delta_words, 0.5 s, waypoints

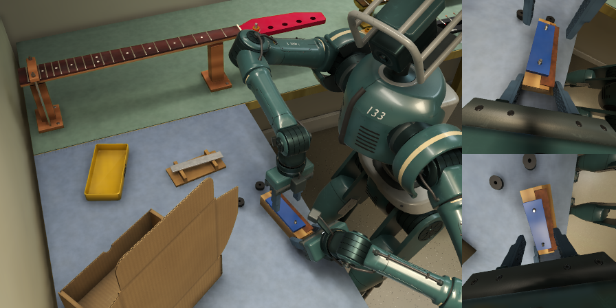R 134 1027 840, 0 100 0, 85 0 53, 54. L 182 1093 782, -37 66 65, 84 -6 54, 58. Base. Camera 1116, 0 72 70, 100 1 0

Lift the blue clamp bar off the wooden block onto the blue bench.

R right 1 down 39 away 1 tipaway 0 close 6 L down 3 tipnear 1 close 3 B500500500
